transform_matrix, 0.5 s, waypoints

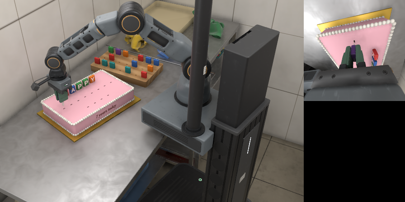R 464 367 131, 1 1 -100, 100 -5 0, 11. Base. Camera -643 1088 1082, 52 -60 -61, -76 -65 0
matrix: 0.051 0.999 0.005 0.464 0.999 -0.051 0.007 0.367 0.007 0.005 -1.000 0.131; gripper: 0.011
base: 0.000 0.000 0.000

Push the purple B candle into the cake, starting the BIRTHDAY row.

matrix: 0.050 0.999 0.005 0.464 0.999 -0.050 0.007 0.366 0.007 0.005 -1.000 0.112; gripper: 0.000
